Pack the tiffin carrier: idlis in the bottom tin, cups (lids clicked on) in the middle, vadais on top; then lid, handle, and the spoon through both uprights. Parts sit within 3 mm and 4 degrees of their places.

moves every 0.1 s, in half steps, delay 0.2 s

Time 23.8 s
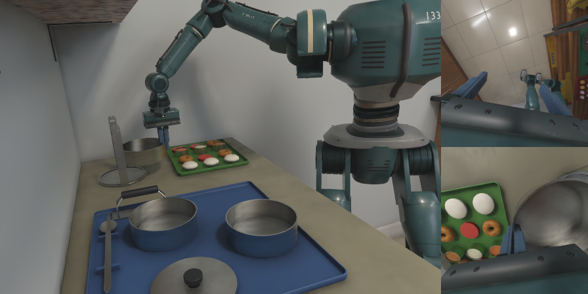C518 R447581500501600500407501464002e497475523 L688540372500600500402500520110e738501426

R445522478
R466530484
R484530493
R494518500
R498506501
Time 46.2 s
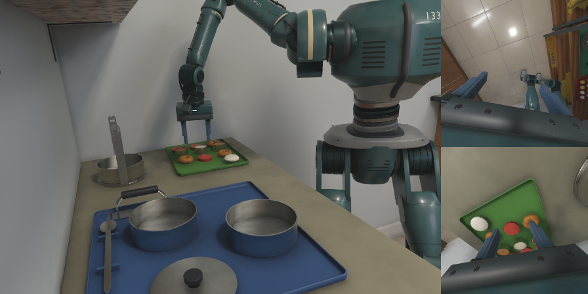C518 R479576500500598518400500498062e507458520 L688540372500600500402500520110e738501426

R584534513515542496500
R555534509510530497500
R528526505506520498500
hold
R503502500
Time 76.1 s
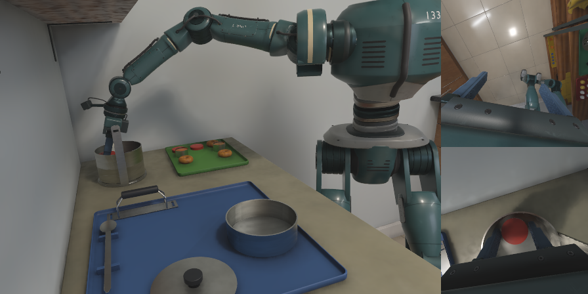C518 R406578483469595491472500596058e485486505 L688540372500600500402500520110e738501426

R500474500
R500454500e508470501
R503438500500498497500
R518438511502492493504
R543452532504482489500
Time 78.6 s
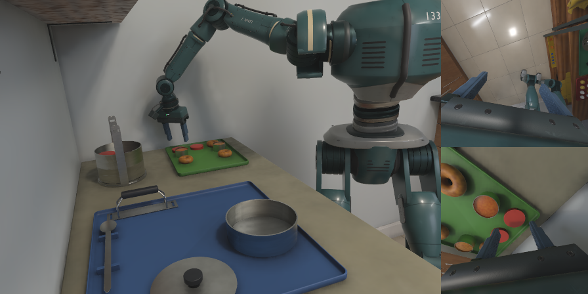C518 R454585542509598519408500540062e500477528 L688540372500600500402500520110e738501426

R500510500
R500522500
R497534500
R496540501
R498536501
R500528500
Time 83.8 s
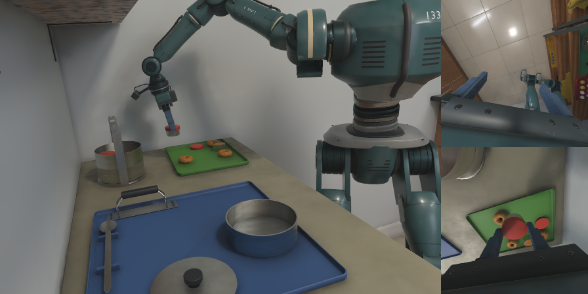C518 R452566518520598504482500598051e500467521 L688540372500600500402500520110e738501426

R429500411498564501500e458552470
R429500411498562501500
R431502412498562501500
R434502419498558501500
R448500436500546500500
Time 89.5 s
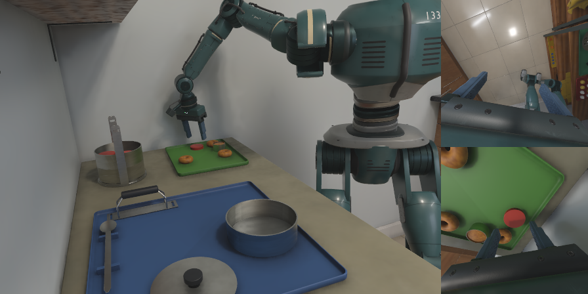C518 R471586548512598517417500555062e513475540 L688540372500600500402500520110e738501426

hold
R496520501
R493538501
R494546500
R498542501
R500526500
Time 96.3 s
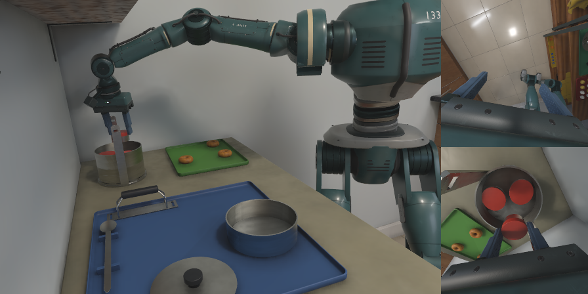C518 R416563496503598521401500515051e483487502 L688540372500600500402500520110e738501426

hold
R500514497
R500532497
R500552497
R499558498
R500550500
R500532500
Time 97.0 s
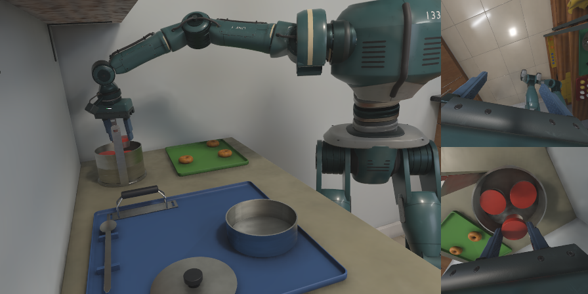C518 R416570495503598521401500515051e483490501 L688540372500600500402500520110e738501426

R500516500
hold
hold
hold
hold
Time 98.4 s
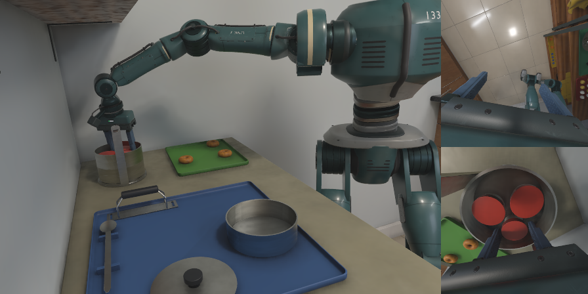C518 R416577495503598521401500515057e482495500 L688540372500600500402500520110e738501426

R500480500
R500462500
R502444499498496501500
R511440488497488500471
R532456467497474500500
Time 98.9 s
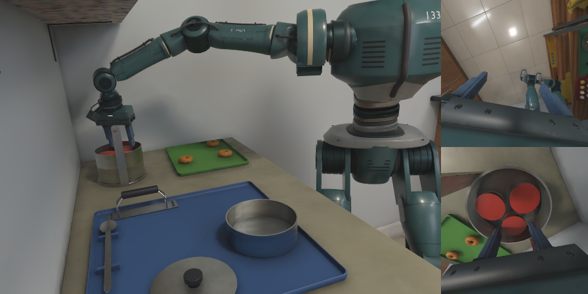C518 R416572495503598521401500515057e482492501 L688540372500600500402500520110e738501426

R554478446497462500500
R568494432496452498500
R574504427495448497500
R577510424495448497500
R577512424495448497500
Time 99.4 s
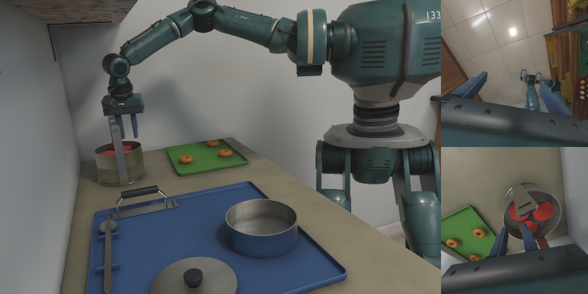C518 R428564483497598518401500483028e487478506 L688540372500600500402500520110e738501426

R577514421495448497500e507482499
R579514423495448497500
R580514424496448495500
R577514424496448495500
R577514424496448495500
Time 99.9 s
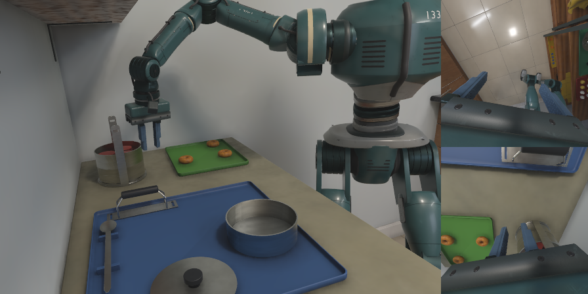C518 R448567462491599511421500439028e490472508 L688540372500600500402500520110e738501426

R577514424498448494500
R580514424498448494500
R580514424498448494500
R580514424498446494500
R580514424498448494500
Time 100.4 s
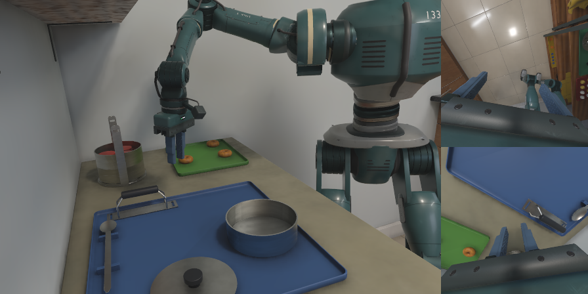C518 R469570442492600504458500409028e487477505 L688540372500600500402500520110e738501426

R581514426499448493500
R581514426500448494500
R581516426500448494500
R580520427500448494500
R577522430500448494500
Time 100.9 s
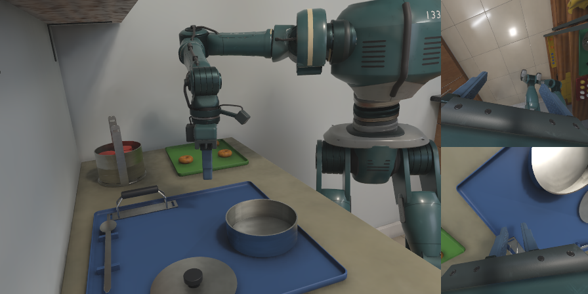C518 R492574420496600500510500401028e480507493 L688540372500600500402500520110e738501426

R569526439500454494500
R549528459502466496500
R526526478502478499500
R511514491
hold
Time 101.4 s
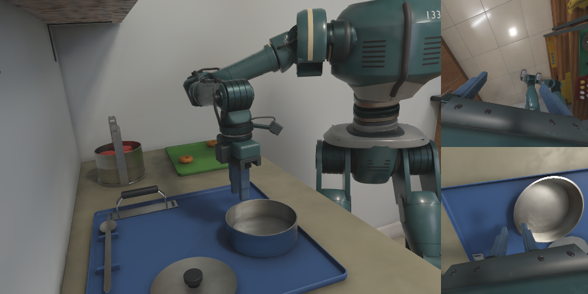C518 R506580407500600501543501410028e483530479 L688540372500600500402500520110e738501426

R500500500
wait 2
R501508504
R502518509
R501532507
R500542503
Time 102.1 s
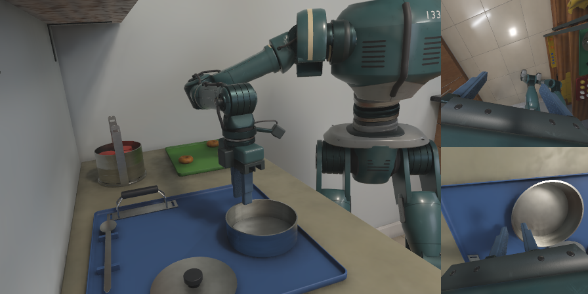C518 R507581407500600500546500411028e484531478 L688540372500600500402500520110e738501426

R500538500
R501528502
R501514502
hold
R499500498
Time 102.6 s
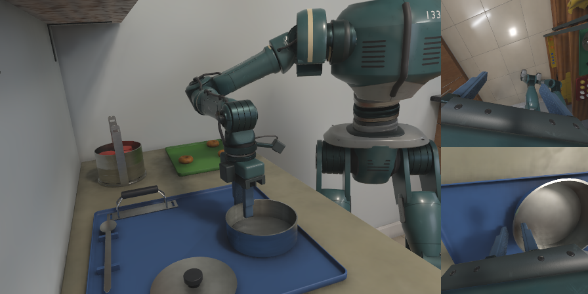C518 R507590408500600500546500411028e485533479 L688540372500600500402500520110e738501426

hold
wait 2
R500500500499500498472
hold
R500500500500500500500
hold
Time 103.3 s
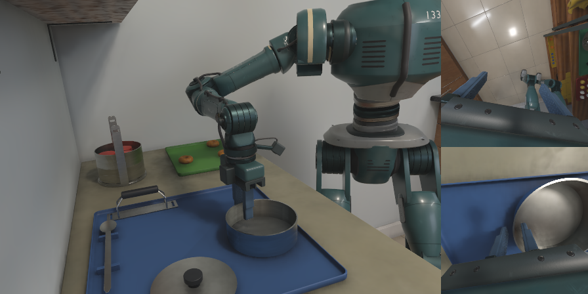C518 R507590408500600500546500411023e485534479 L688540372500600500402500520110e738501426

hold
hold
R498490501
R498474501500502500500
R492456515500512500500
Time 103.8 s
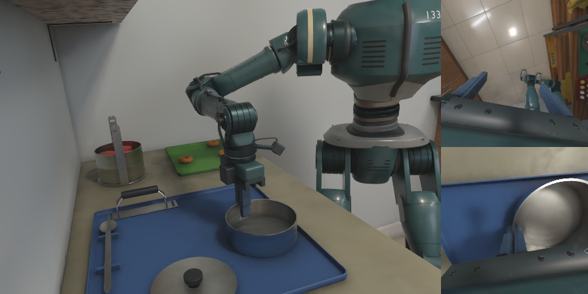C518 R507590408500600500546500411003e485533480 L688540372500600500402500520110e738501426

R477446541500528500500
R459448566500540500500
R452456580500544500500
R452464585500544500500e495314565
R450466590498546501500e519308557
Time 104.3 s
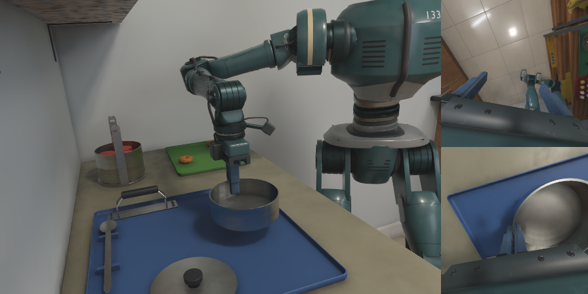C518 R500578420500600500521500402003e480512492 L688540372500600500402500520110e738501426

R444466595498550501500
R441468597499550498500
R442470596500548500500
R444472598500548500500
R445472599501548502500
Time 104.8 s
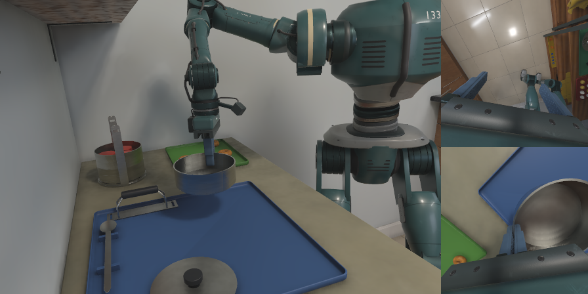C518 R488572443501600500482500402003e487477503 L688540372500600500402500520110e738501426

R444474598501548502500
R444478598500548500500
R445482599498548501500
R445486602501548502500
R444490600501548502500
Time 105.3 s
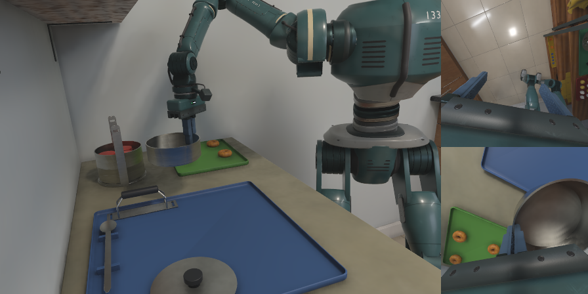C518 R474565468501600500441500419003e501462516 L688540372500600500402500520110e738501426

R444494598500548500500
R447496598501548502500
R453498590501542502500e510504515
R463498568500532503500
R475498542500520503500
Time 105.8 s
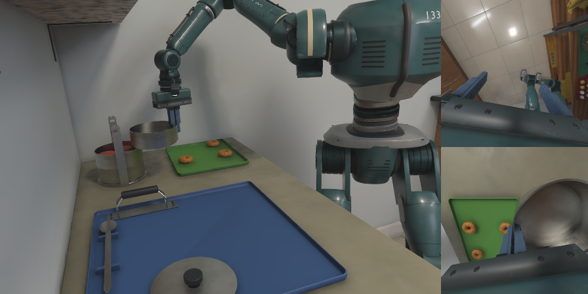C518 R459564495501600500412501453003e508461525 L688540372500600500402500520110e738501426

R489498518
R497498503500502500500
hold
hold
hold
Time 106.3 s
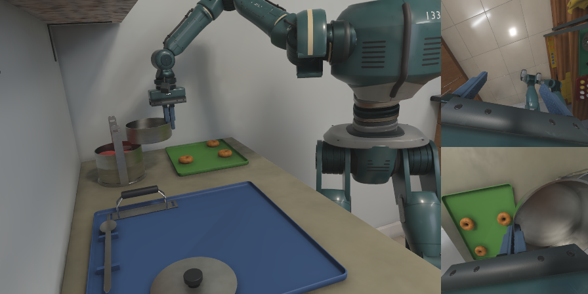C518 R455564502501600500407500464003e509462527 L688540372500600500402500520110e738501426

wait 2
R484500493
R466500484
R442500475
R426498468
R419498466500500503500
R424502470
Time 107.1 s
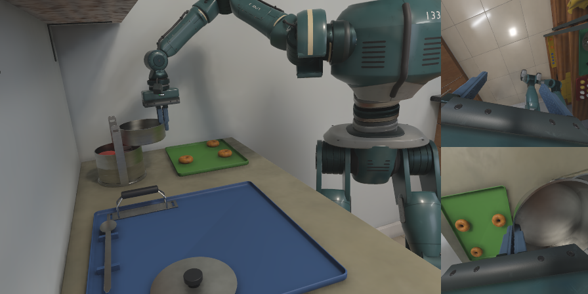C518 R448564499501600500407501464003e504466525 L688540372500600500402500520110e738501426

R445506478
R464510486e475522477
R484506493
hold
R500498500
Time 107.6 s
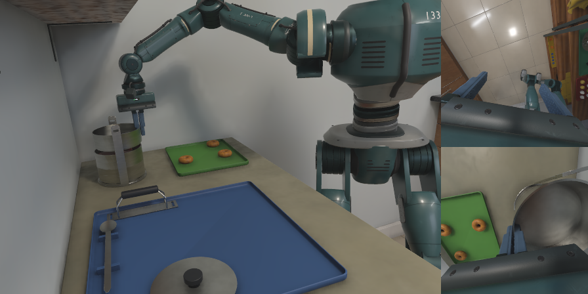C518 R432565493500600500407500464003e493476518 L688540372500600500402500520110e738501426

hold
hold
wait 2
R501506502
R501514502
R501516502
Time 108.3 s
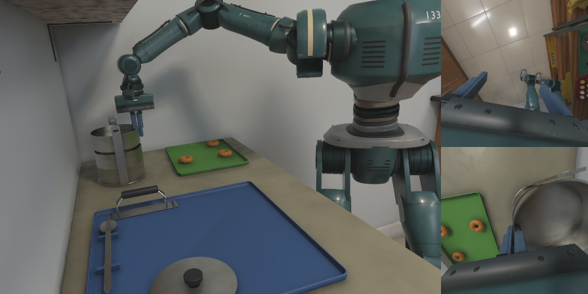C518 R431565493500600500407500464003e493476517 L688540372500600500402500520110e738501426

R500514500
R500508500
hold
hold
hold
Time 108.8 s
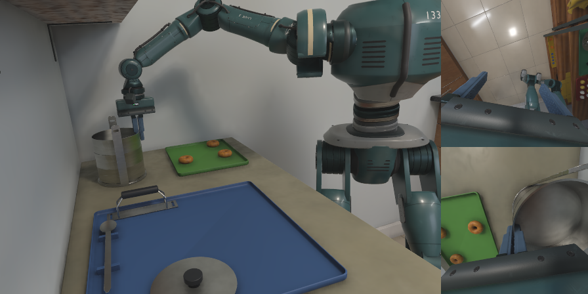C518 R431569493500600499407500464003e492477517 L688540372500600500402500520110e738501426

hold
R500500500500500500500
hold
hold
hold
R500500500500500500513
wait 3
R500494500
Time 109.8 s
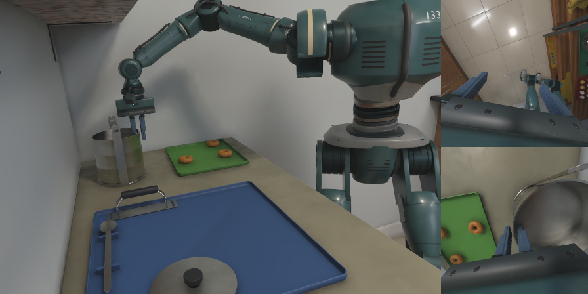C518 R431569493500600499407500464016e492477517 L688540372500600500402500520110e738501426

R500480500
R500462500503500500500
R501444502
R512442505503504500540
R536460514504512502540
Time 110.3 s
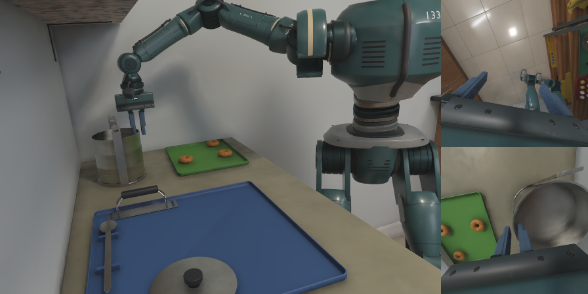C518 R431563493500600500407500464016e493475517 L688540372500600500402500520110e738501426

R562486526507520502540
R581508536510526502536e546442511
R592522540511528504500
R595530540513530502500
R595532540513530500500
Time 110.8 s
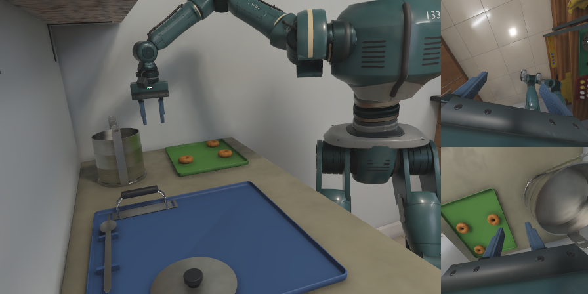C518 R445558499498600507402500479048e503464521 L688540372500600500402500520110e738501426

R595532540513530500500
R597532541513530500500e518462469
R597532541513528500500e510466460
R595534540513528500500e498476454
R593538539513530497500e483488449
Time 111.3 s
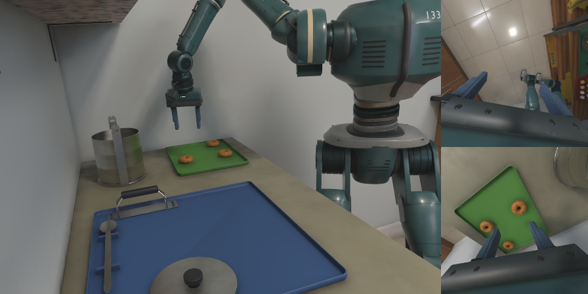C518 R471566509501598518400500507062e511452517 L688540372500600500402500520110e738501426

R588546538512530495500e465504440
R578560533512528495500e442528429
R560564525510524497500e432546429
R537554516509518498500e443550449
R516538507504512499500e463538471
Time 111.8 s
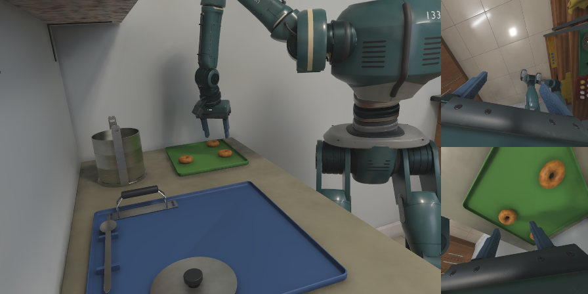C518 R494579519510596528405500532062e504451502 L688540372500600500402500520110e738501426

R506518500502506499500e482520489
R500504500
hold
hold
R500500500
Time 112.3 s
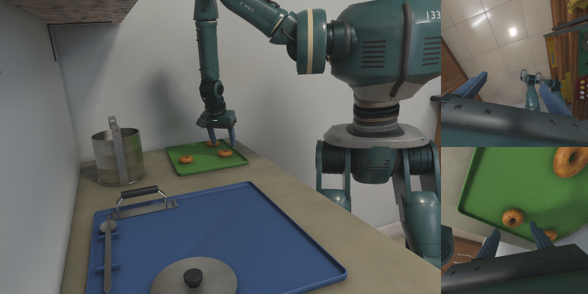C518 R498585520513595530408500539062e495459494 L688540372500600500402500520110e738501426

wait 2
R500518500
R500536500
R500546500
R501542502e469550461
R501526502e481532474
Re494512492
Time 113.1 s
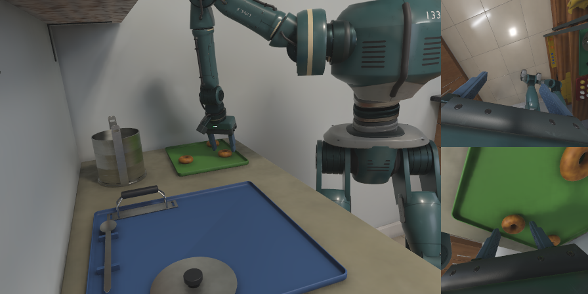C518 R498592520513594530408500539062e490466490 L688540372500600500402500520110e738501426

R499500498
hold
hold
R500500500500500500486
hold
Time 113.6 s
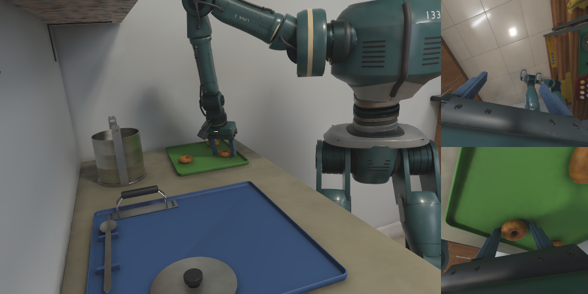C518 R498595520513595530408500539062e487470487 L688540372500600500402500520110e738501426

hold
hold
R500498500500500500495
R500482500
R497464500501496502500
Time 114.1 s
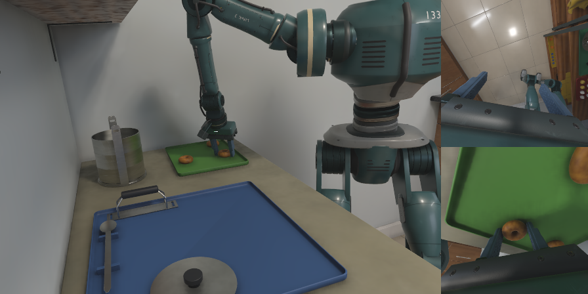C518 R498595520513595530408500539050e487470487 L688540372500600500402500520110e738501426

R483446499500482500500
R466434497500464500500
R447430493500450500500
R431432490502442499500
R419436488502440499500
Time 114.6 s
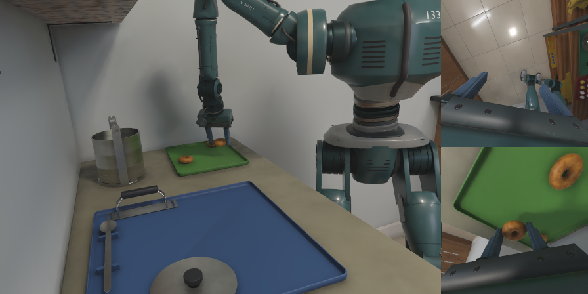C518 R493582520507595532402500522049e495458493 L688540372500600500402500520110e738501426

R415440486502440499500
R412444483500438500500
R411450479500438500500
R408454475500438500500e517502538
R407460471500440500500
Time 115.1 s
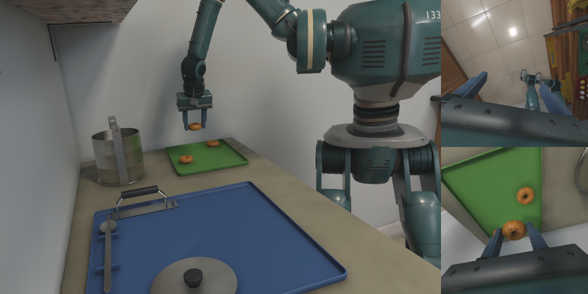C518 R471567516489595531406500467049e509447505 L688540372500600500402500520110e738501426

R406468464500438500500
R407474458500438500500
R407480456501438502500
R409486451501440502500
R411494447500438500500
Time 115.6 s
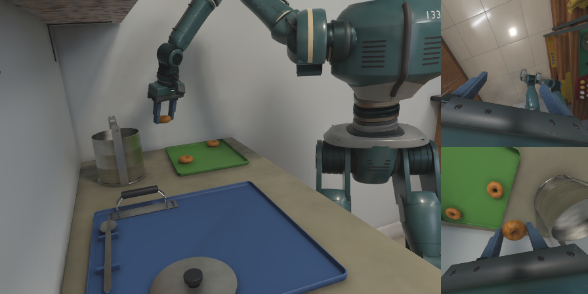C518 R446557507475595520437500422049e510452516 L688540372500600500402500520110e738501426

R412498446500438500500
R411500444500438500500e457562502
R414500445501438502500
R417500445501440502500
R422500448500444500500
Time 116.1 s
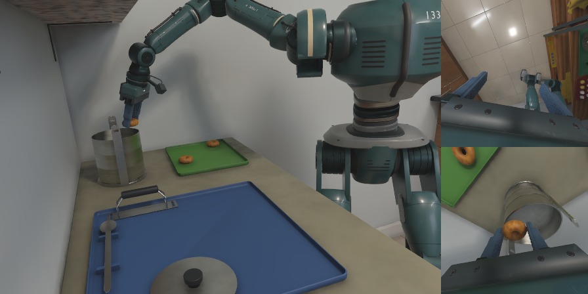C518 R422556493468595504489500401049e500467521 L688540372500600500402500520110e738501426

R439502460500456500500
R460502474500470503500
R481498487500484503500
R493498495
hold
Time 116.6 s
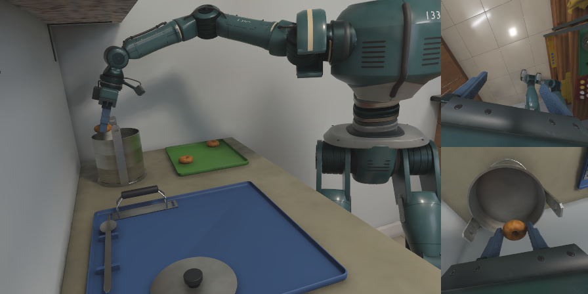C518 R406556483469595491528500404049e490483517 L688540372500600500402500520110e738501426

hold
hold
R501500502
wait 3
R501516502
R501532502
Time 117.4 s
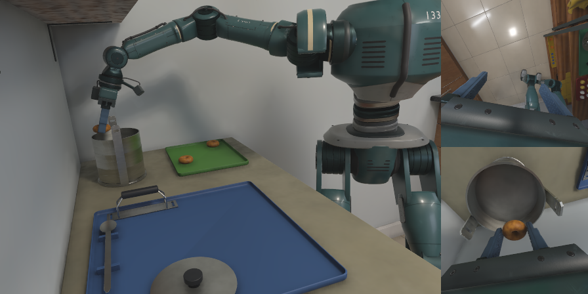C518 R406556483469594491529500404049e490484516 L688540372500600500402500520110e738501426

R502548499
R500554500
R500548500
R501534502
R501516502
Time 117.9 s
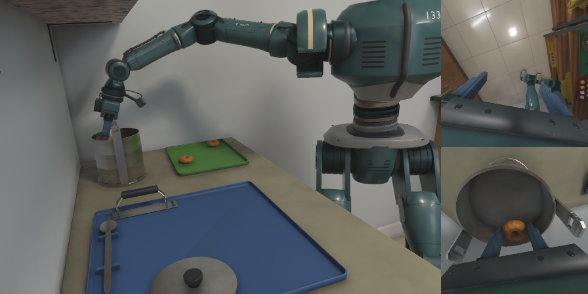C518 R406567483469595490529500404049e488487515 L688540372500600500402500520110e738501426

R500504500
hold
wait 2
R500500500500500500510
R500500500500500500509
hold
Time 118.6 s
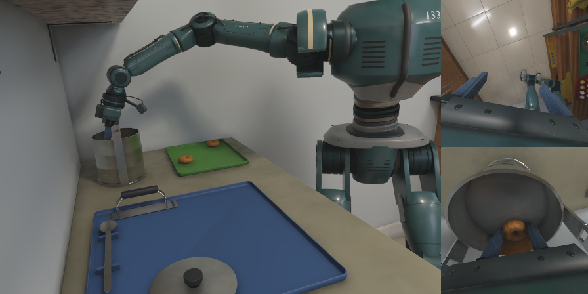C518 R406570483469595490529500404049e488489515 L688540372500600500402500520110e738501426

hold
R500490500
R500472500
R501452502
R504434502502500499500
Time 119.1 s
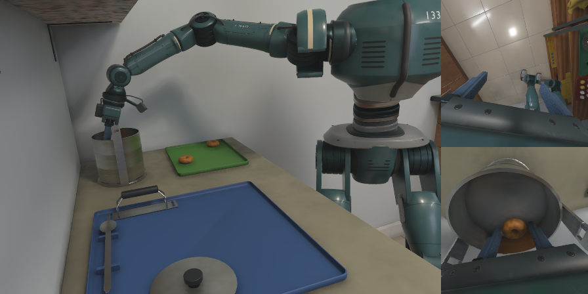C518 R406568483469595491529500404058e488488515 L688540372500600500402500520110e738501426

R522434510502502493504e517464514
R553452526504504486500
R582472538504506480500
R597486546505508478500
R604502548505508478500
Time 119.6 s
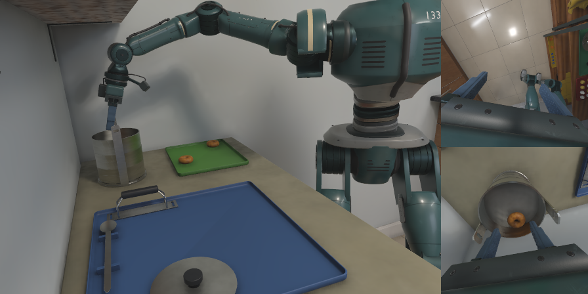C518 R414554487475597493527500404062e492480519 L688540372500600500402500520110e738501426

R605520550506508476500e544464533
R601538548505508475500e535474526
R596554545505508475500
R587568541505506475500
R579578538503506476500
